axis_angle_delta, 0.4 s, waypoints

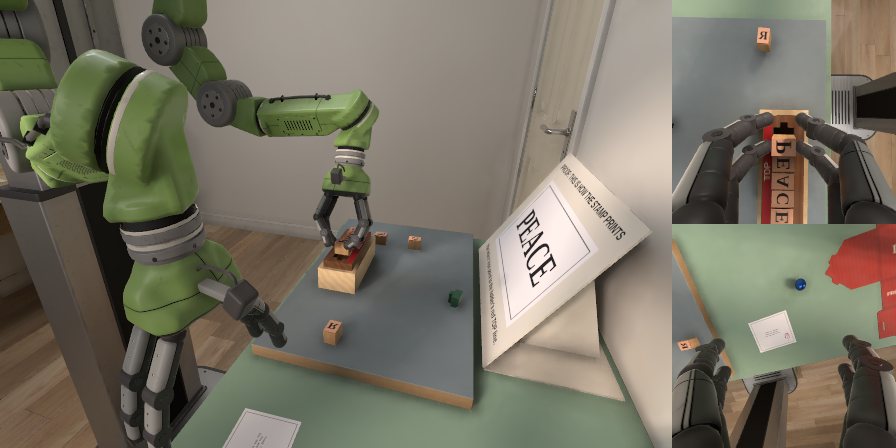R 418 -330 924, 9 5 -99, -27 -96 -7, 126, tips 18 -74 147, 18 74 147, -18 74 147, -18 -74 147. L 419 82 881, 0 -37 -93, -100 2 0, 23, tips 19 20 147, 18 -19 146, -18 -21 147, -18 21 147. Base. Camera 620 -553 1212, -29 87 -40, 95 31 -1

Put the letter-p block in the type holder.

right position: 0.0 0.0 0.0; rotation: -0.88 -0.41 0.23 0.3; thumb: 0.0 0.0 0.0; index: 0.0 0.0 0.0; ring: 0.0 0.0 0.0
left position: 0.0 0.1 -1.2; rotation: -0.55 0.23 0.81 0.7; gripper: 2.2; thumb: 0.0 0.0 0.0; index: 0.0 0.0 0.1; middle: 0.0 1.1 -0.3; ring: 0.0 -1.0 -0.3
base: 0.0 0.0 0.0
